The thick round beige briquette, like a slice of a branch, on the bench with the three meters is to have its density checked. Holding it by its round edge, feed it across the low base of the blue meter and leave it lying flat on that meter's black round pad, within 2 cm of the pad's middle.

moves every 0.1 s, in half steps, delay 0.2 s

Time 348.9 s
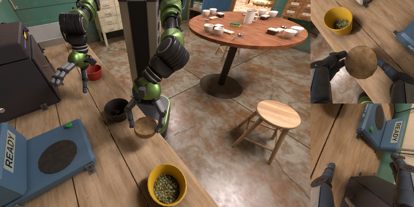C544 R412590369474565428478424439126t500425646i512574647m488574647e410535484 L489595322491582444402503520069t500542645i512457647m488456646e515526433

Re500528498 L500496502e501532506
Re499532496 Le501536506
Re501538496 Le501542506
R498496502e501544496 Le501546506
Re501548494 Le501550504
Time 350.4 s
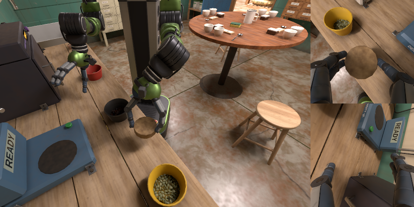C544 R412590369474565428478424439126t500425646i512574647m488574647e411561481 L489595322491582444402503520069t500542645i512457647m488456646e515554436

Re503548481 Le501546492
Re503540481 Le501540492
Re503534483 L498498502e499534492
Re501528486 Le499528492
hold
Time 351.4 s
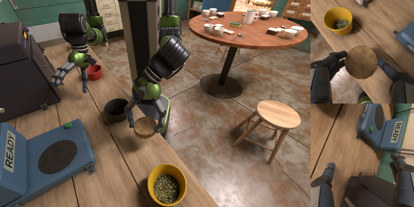C544 R412590369474565428478424439126t500425646i512574647m488574647e411576476 L489595322491582444402503520069t500542645i512457647m488456646e515569434

hold
hold
L471498497
L441498491498498500500
L405498483498496500500
L384500477500494498500
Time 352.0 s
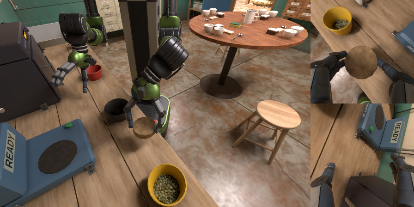C544 R412590369473565428478424439126t500425646i512574647m488574647e411576476 L487595321491582444402503520069t500542645i512457647m488456646e515569434

L369500473500494498500
L365498472500494500500
L363498473498494500500
L364498470498494500500
L364498468498494500500
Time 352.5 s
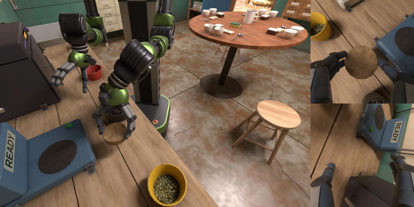C544 R412590369473565428478424439126t500425646i512574647m488574647e411576476 L462595316494582443401504516069t500542645i512457647m488456646e506565428

L367498464498494500500
L373498461500494500500
L383498461
L404500465
L426504473498498502500
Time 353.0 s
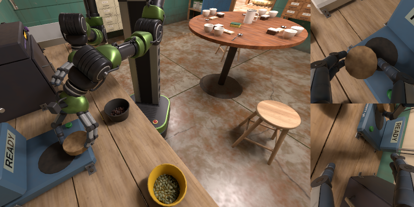C544 R412590369473565428478424439126t500425646i512574647m488574647e411576476 L432595307497582443401504511069t500542645i512457647m488456646e489552415

L452514482
L472520491
L489522496
L498520500
hold
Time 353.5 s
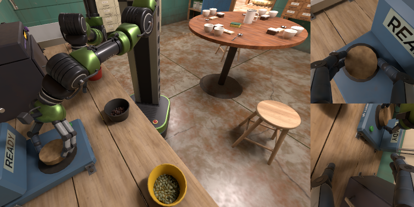C544 R411590369474565428478424439126t500425646i512574647m488574647e411576476 L421598302497582442401503510069t500542645i512457647m488456646e482543409

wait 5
L503500504
hold
hold
Lt500492500i500507500m500508500
Lt500499500i500500501m500500501
Lt500501500i500498500m500498500
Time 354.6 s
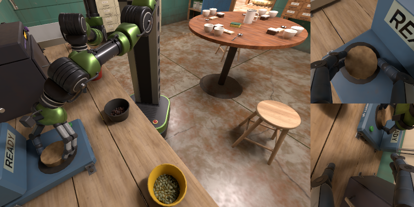C544 R411590369474565428478424439126t500425646i512574647m488574647e411576476 L421600302497581442401503510069t500542645i512457647m488456646e481542409

L503500504500500500500t500502500i500497500m500497500
Lt500504500i500496500m500496500
Lt500509500i500493500m500492500
Lt500510500i500493500m500489500
Lt500507500m500489500
Lm500491499
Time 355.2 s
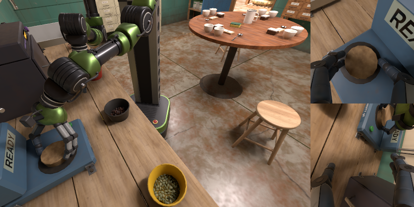C544 R411590369474565428478424439126t500425646i512574647m488574647e411576476 L421600302497581442401504510078t500547645i512452647m488452647e481542409

hold
L502488510
L502472522m500499500
L505454548t500504500i500496500
L508442578m500502501
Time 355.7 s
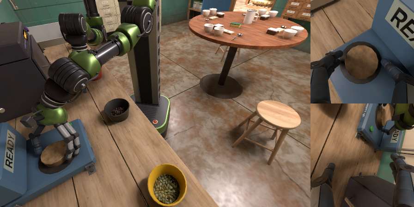C544 R411590369474565428478424439126t500425646i512574647m488574647e411576476 L422600303497582442401504510093t500554645i512447647m488441646e482542409

L511440606t500508500i500492500m500499501
L513446624
L514456621t500505500m500497500
L512466610
L509476580
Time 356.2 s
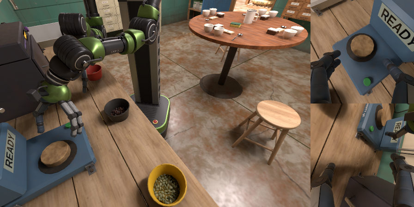C544 R411590369474565428478424439126t500425646i512574647m488574647e411576476 L423590318497581442401503510103t500561646i512440647m488440647e486556423

L505486548
hold
hold
hold
hold
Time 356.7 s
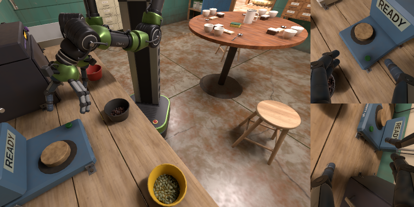C544 R412590369474565428478424439126t500425646i512574647m488574647e411576476 L425585334497581442401503510107t500563646i512439647m488438647e490564433

hold
L502498502
hold
hold
hold
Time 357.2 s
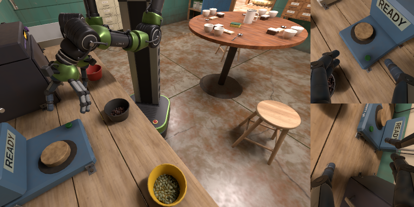C544 R412590369474565428478424439126t500425646i512574647m488574647e411576476 L425585334497581442401504510107t500563646i512439647m488438647e490564433

hold
hold
hold
hold
hold
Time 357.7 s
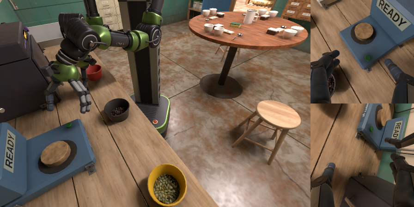C544 R412590369474565428478424439126t500425646i512574647m488574647e411576476 L425585334497581442401504510107t500563646i512439647m488438647e490564433

done
